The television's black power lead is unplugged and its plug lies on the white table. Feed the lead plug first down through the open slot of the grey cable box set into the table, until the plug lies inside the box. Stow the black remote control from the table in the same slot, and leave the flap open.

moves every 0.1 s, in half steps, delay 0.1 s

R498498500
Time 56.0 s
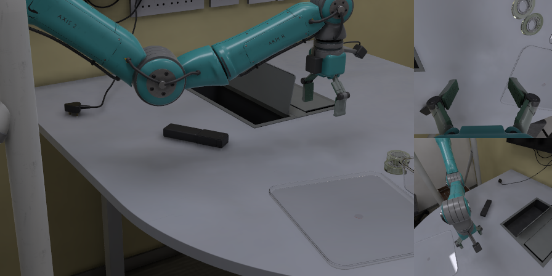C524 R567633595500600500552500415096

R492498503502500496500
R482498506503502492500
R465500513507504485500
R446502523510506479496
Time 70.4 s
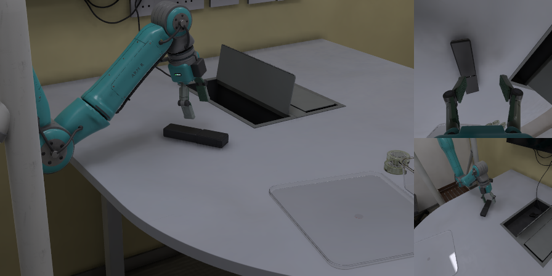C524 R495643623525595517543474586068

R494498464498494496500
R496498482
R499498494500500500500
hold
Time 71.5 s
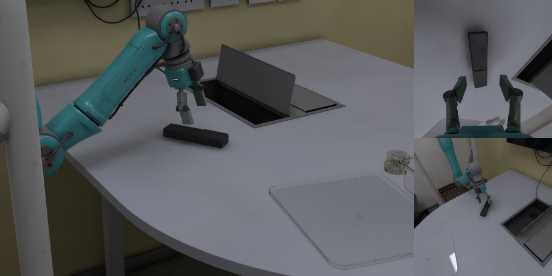C524 R494643616526595517539474588068

hold
R498504500498500502500
R498514502498500504500
R498528504497500506500
R498538504493500509500
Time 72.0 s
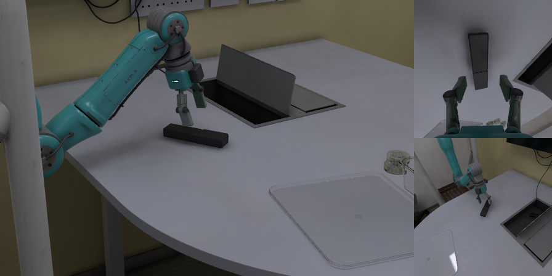C524 R494645617525596516539475588068

R498542504491500511500
R500542502493500513500
R502532502495498509500
R502518500496498504500
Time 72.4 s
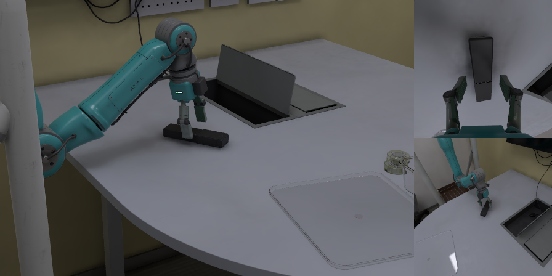C524 R494654618517598511541483590068

R500506500498500502500
hold
hold
R498498498500500500467
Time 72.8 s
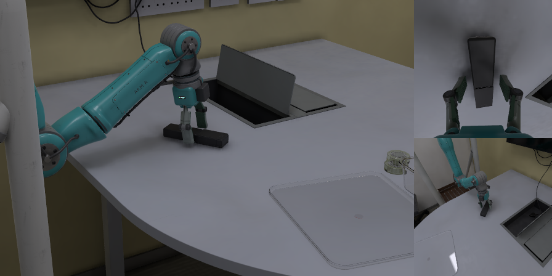C524 R495657618514599509541486590068

hold
hold
hold
hold
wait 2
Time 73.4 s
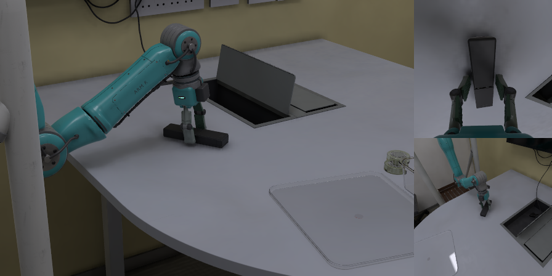C524 R495657618514599509541486590043

hold
hold
R500498500500500500492
hold
hold
